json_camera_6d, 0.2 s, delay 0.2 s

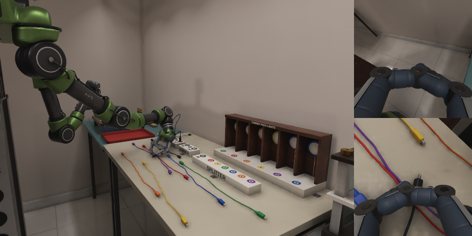R -106 183 1220, -44 78 -45, -90 -40 18, 0, tips 0 -11 146, 12 -22 97, -12 25 147. L -660 -60 1605, -77 51 38, 56 24 79, 0, tips 0 11 145, 12 21 98, -12 -25 146. Base. Camera 419, 0 -98 -19
{"right": {"position": [-0.106, 0.183, 1.220], "rotation": [0.037, -0.481, -0.876, -0.897, -0.401, 0.183], "gripper": 0.000, "thumb": [0.000, -0.011, 0.146], "index": [0.012, -0.022, 0.097], "middle": [-0.012, 0.025, 0.147]}, "left": {"position": [-0.660, -0.060, 1.605], "rotation": [-0.316, -0.822, 0.473, 0.556, 0.243, 0.795], "gripper": 0.000, "thumb": [0.000, 0.011, 0.145], "index": [0.012, 0.021, 0.098], "middle": [-0.012, -0.025, 0.146]}, "base": [0.000, 0.000, 0.000]}

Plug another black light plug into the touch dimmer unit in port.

{"right": {"position": [-0.106, 0.189, 1.220], "rotation": [0.037, -0.481, -0.876, -0.897, -0.402, 0.183], "gripper": 0.000, "thumb": [0.000, -0.011, 0.146], "index": [0.012, -0.022, 0.097], "middle": [-0.012, 0.025, 0.146]}, "left": {"position": [-0.660, -0.060, 1.605], "rotation": [-0.316, -0.823, 0.473, 0.556, 0.243, 0.795], "gripper": 0.000, "thumb": [0.000, 0.010, 0.146], "index": [0.012, 0.022, 0.098], "middle": [-0.012, -0.024, 0.147]}, "base": [0.000, 0.000, 0.000]}
